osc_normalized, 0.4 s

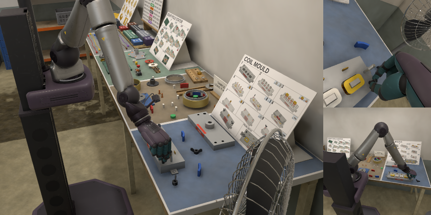R 305 -486 52, 3 -6 -100, 50 -86 7, 0, tips 16 39 124, 17 57 125, 7 45 63, -10 43 56, -22 41 51. Base. Camera 46 -1335 706, 26 85 -46, 95 -32 -4

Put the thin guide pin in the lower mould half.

[-0.001, -0.001, -0.029, 0.000, 0.000, 0.000, 1.00, 0.000, 0.000, 0.000, 0.000, 0.000, 0.000, 0.000, 0.000, 0.000, 0.000, 0.000, 0.000, 0.000, 0.000, 0.000, 0.000, 0.000, 0.000]
